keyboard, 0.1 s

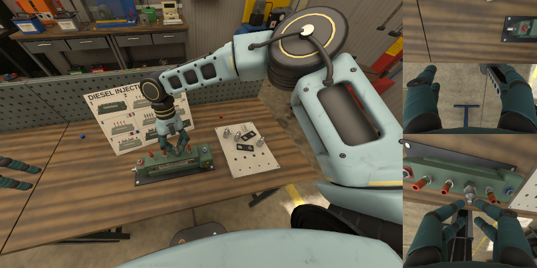R -92 414 268, 10 97 -23, 91 0 41, 16, tips 18 -16 131, 19 16 131, -19 16 131, -19 -15 131. L -444 291 93, 0 100 0, 98 0 22, 112, tips 19 66 131, 19 -66 131, -19 -66 131, -19 66 131. Base. Head -13 52. Camera 597, 0 78 62, 100 0 0

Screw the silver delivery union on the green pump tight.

R> x6 thumb 0 3 0 index 0 -2 0 middle 0 -2 0 ring 0 2 0
